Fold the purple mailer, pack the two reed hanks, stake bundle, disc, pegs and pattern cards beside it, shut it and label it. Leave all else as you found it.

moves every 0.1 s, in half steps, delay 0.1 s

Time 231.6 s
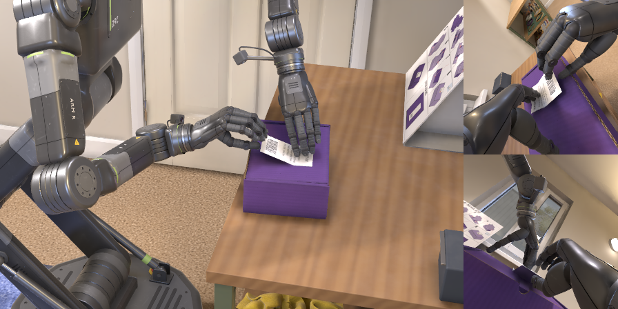C530 R518697605592538490538407496020t515530624i521564625m504564625r488565622l472567609e429689540 L539702617520598508493493600096t515512623i520395624m503396625r488393622l472397603e523617706

R492502500 Lm501495501
R494500499
R494500499 Lm502494501
R493502497 Lm502493501
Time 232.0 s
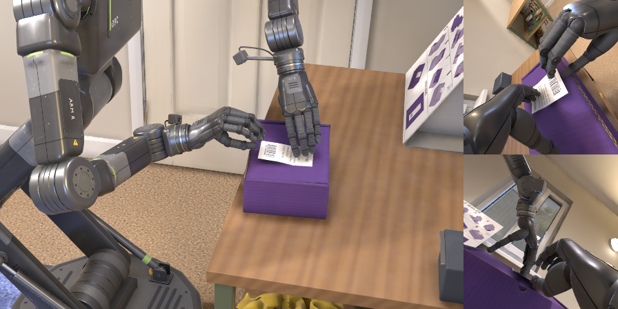C530 R517697605592538490538407496020t515530624i521564625m504564625r488565622l472567609e428689540 L539702616520598508493493600096t515512623i522393623m503396625r488393622l472397603e523617706

R493502497 Li499501501
Lm502492500
hold
Lm502491500
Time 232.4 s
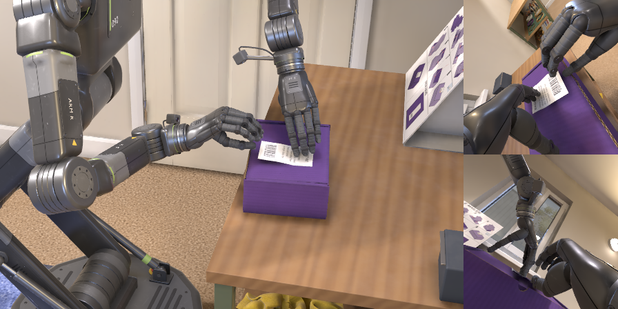C530 R516697605592538490538407496020t515530624i521564625m504564625r488565622l472567609e427689540 L539702616521598508493493600096t515512623i521393624m504396626r488393622l472397603e523617706

hold
Lm502491499
Rt500498500i500502500m500502500r500502500l501502500 Lm502490499
R477496491t500492500i500508500m500508500r500508500l501507500e500492490 L494502501510500500500
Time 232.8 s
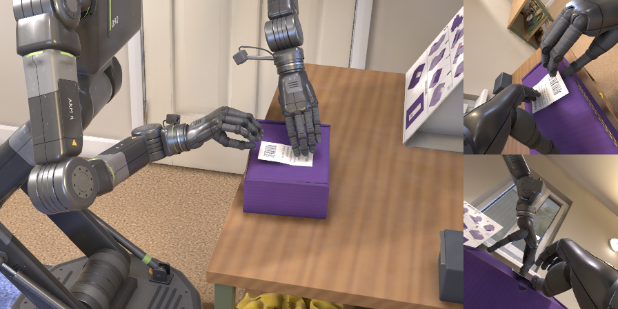C530 R516698605592538490538407496020t515530624i521564625m504564625r488565622l472567609e427689540 L539702617521598508493493600096t515512623i521394624m504396626r488393622l472397603e523617706

R452490480t500487500i500513500m500513500r500510500l500513500 L490480502509500496500m501490499
R443484466501500504500t500483500i500517500m500515500r500516500l500515500 L467474502507500494500m501492499
R449482457500500508500t500482500i500517500m500516500r500513500l500515500 L443480503m499503500
R467482446501500514500t500482500i500518500m500518500r500516500l500513498 L446510505m499507500e501506496
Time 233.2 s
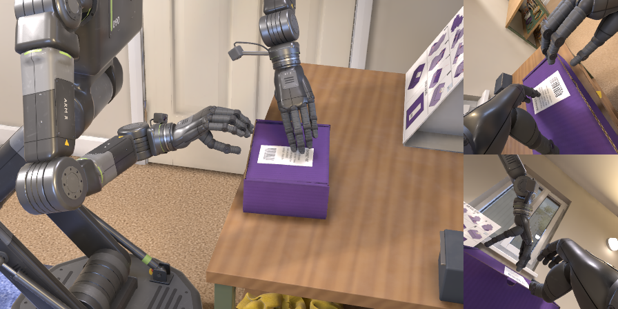C530 R508695601591540490539408495050t515515624i521580626m504579626r488578622l472582610e423686535 L536699617523597511493490599096t515512623i521394624m505385625r488393622l472397603e522614706

R485482436502500518500t500482500i500517500m500518500r500519500l500512496 L472536503502500500500
R495482427503500520500r500514500l500509496 L492536500m499504500
R497482427501500522500r500508499l500507497
R495482425501500522500l499506497e487418446 L497498503
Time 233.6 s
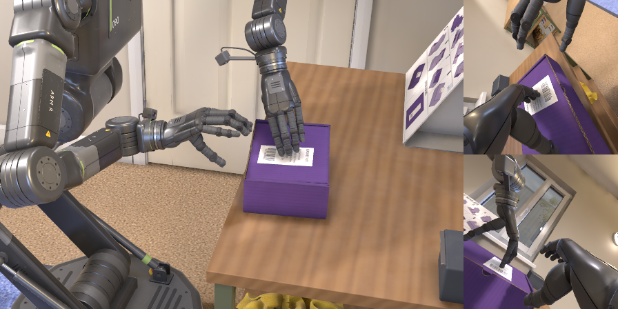C530 R505692588585551491551414495089t515495624i521599626m504599626r487598622l473594607e417675524 L531702617524597510493491599096t515512623i521394624m504393625r488393622l472397603e523617706

R497484425503500522500l499505498 L494476501m500501501
R505486427503500522500r500501500 L470472503
R514490429503500520500 L437484505
R522492429503502520500 L442512506
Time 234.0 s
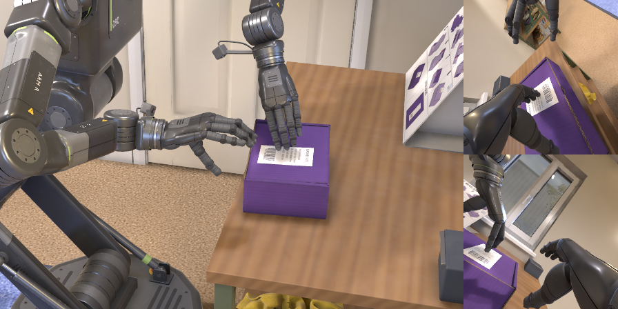C530 R505689573576564492564423494091t515494624i521600626m504599626r487600621l472599605e412657514 L527698618523597512493490599096t515512623i521394624m504394625r488393622l472397603e522615707

R524494429503502520500 L470534503
R526494428503500520500 L492534500
R525494430500500518500 L496520499
R515496451501500512500 L496514501
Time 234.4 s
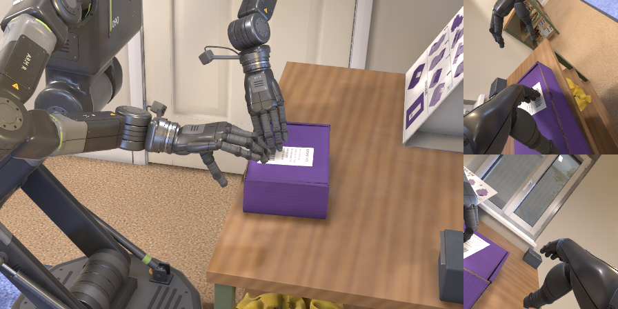C530 R511688559566574493574433492091t515494624i521600626m504599626r487600621l472599605e409643509 L522702618524597511493491599096t515512623i521394624m503395625r488393622l472397603e523619707

R505498476 Lm501499500
Lm501498500
hold
hold
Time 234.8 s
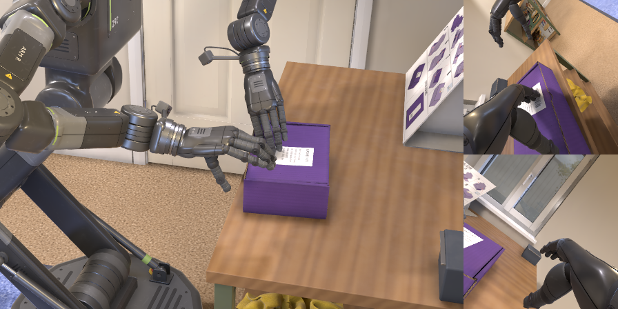C530 R512688555564577493576436492091t515494624i521600626m504599626r487600621l472599605e407638509 L522702618524597509493492599096t515512623i520395624m503395625r488393622l472397603e523620707

Li501499500m502497500
R498504499
hold
Li501499500
R495502497 Lm502496501
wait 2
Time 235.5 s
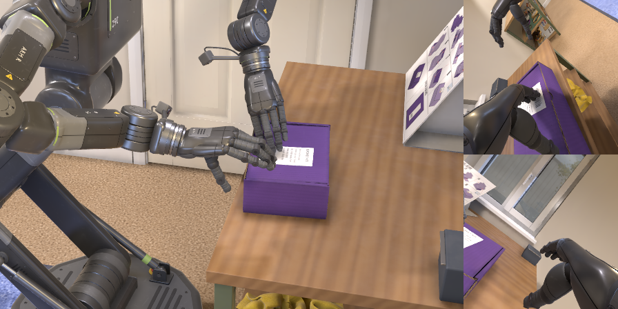C530 R512688555564577493576436492091t515494624i521600626m504599626r487600621l472599605e407639509 L522702618524597509493492599096t515512623i521394624m504395625r488393622l472397603e523620708

hold
Lm502495500
hold
hold
Lm502494500
Lm502494499
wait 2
Lm502494500
Lm502494500
L496506501
L497474505e498462492
L501442514505500503500m502494499
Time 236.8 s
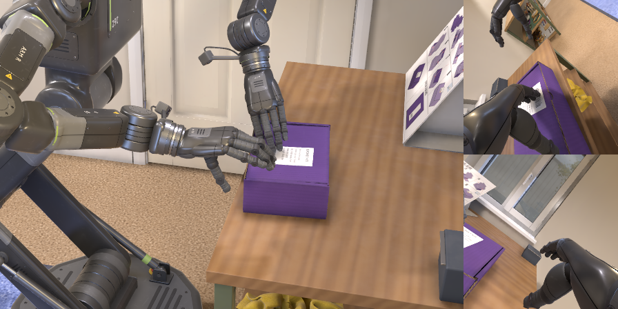C530 R512688555564577493576436492091t515494624i521600626m504599626r487600621l472599605e407639509 L522702619524597510493492599096t515512623i521394624m504394625r488393622l472397603e522620708

L511432538497492505500m500501500
L520450567490482511500m498504500
L529470588485476514500i499501500m498505500
L533478595483474514500m499503500e457500615
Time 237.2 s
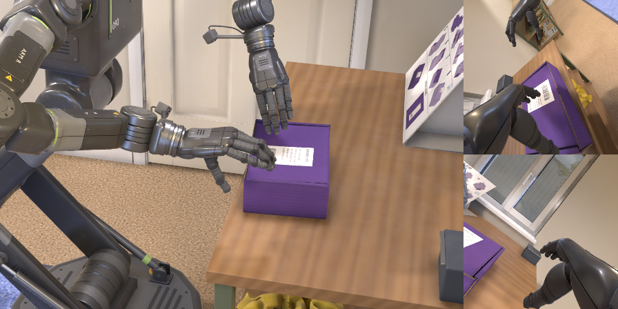C530 R512688555564577493576436492091t515494624i521600626m504599626r487600621l472599605e407639508 L524692626520598509487494599096t515512623i522394624m505390625r488393622l472397603e520611718

L534482599483474514500
L534482599483476514500
L532486601483476514500
L530484592484476512500
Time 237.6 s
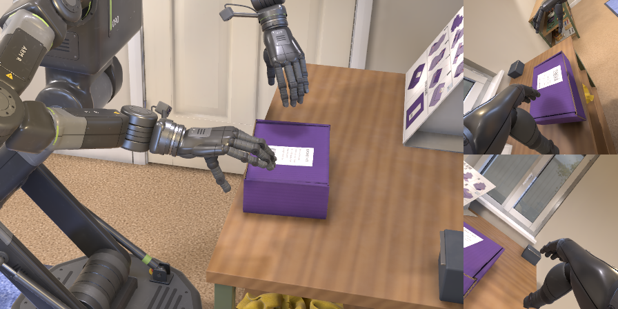C530 R512688555564577493576436492091t515494624i521600626m504599626r487600621l472599605e407638509 L531687646509600499470504595096t515512623i521395624m504393625r488393622l472397603e509612742

L518490559492484508500
hold
L498500500
hold
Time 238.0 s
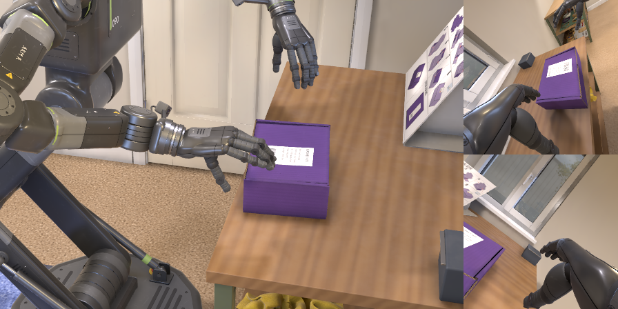C530 R512688555564577493576436492091t515494624i521600626m504599626r487600621l472599605e407638509 L536685658503600492459509591096t515512623i521395624m504393625r488393622l472397603e499613754

hold
hold
hold
hold
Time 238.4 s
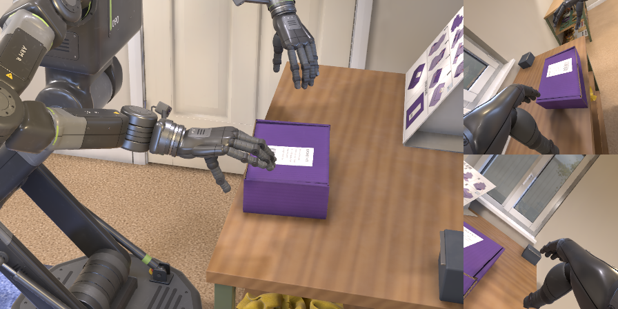C530 R512688555564577493576436492091t515494624i521600626m504599626r487600621l472599605e407638509 L536685659503600492459508591096t515512623i521395624m504393625r488393622l472397603e499613754

hold
hold
hold
hold
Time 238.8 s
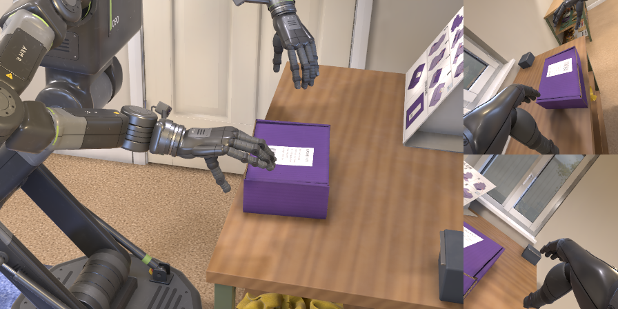C530 R512688555564577493576436492091t515494624i521600626m504599626r487600621l472599605e407638509 L536685658503600493459508591096t515512623i521395624m504393625r488393622l472397603e499613754

hold
hold
hold
hold
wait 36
done
